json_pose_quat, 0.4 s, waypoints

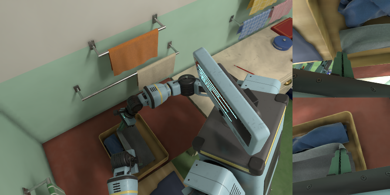R 592 153 100, 21 49 -85, 91 -41 -1, 2. L 378 263 116, -17 -36 -92, 72 -68 14, 2. Base. Camera 142 491 1220, 33 -45 -83, -83 -56 -3
{"right": {"position": [0.592, 0.153, 0.100], "rotation": [0.153, -0.806, -0.523, -0.230], "gripper": 0.002}, "left": {"position": [0.378, 0.263, 0.116], "rotation": [0.139, 0.904, 0.374, -0.152], "gripper": 0.002}, "base": [0.000, 0.000, 0.000]}

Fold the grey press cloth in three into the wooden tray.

{"right": {"position": [0.590, 0.149, 0.109], "rotation": [0.152, -0.806, -0.523, -0.230], "gripper": 0.000}, "left": {"position": [0.376, 0.259, 0.126], "rotation": [0.142, 0.905, 0.369, -0.157], "gripper": 0.000}}
